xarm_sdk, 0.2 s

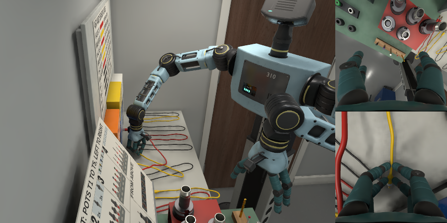R 440 -393 835, -1 2 -100, 96 29 0, 1, tips 19 -8 133, 19 10 132, -19 9 131, -19 -14 131. L 471 270 1175, 0 0 -100, 0 -100 0, 112, tips 19 66 131, 19 -66 131, -19 -66 131, -19 66 131. Base. Camera 952 484 1646, -54 -68 -49, -80 60 5
right.set_servo_cartesian([439.7, -393.1, 835.5, -180.0, -1.0, 106.9])
right.set_gripper_position(8)
right.move_thumb(18.9, -7.7, 132.6)
right.move_index(18.6, 9.6, 132.4)
right.move_middle(-18.6, 8.8, 130.7)
right.move_ring(-18.6, -13.9, 130.9)
left.set_servo_cartesian([470.6, 270.2, 1175.5, 180.0, 0.1, 0.0])
left.set_gripper_position(850)
left.move_thumb(18.6, 66.1, 131.0)
left.move_index(18.6, -66.1, 131.0)
left.move_middle(-18.6, -66.1, 131.0)
left.move_ring(-18.6, 66.1, 131.0)
base.move(0.0, 0.0, 0.0)

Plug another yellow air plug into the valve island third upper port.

right.set_servo_cartesian([440.2, -393.1, 835.4, -179.9, -1.1, 106.9])
right.set_gripper_position(0)
right.move_thumb(18.9, 4.5, 127.4)
right.move_index(18.6, -6.8, 125.1)
right.move_middle(-18.6, -3.8, 125.9)
right.move_ring(-18.6, -1.7, 126.1)
left.set_servo_cartesian([471.6, 270.0, 1174.9, 180.0, 0.1, 0.0])
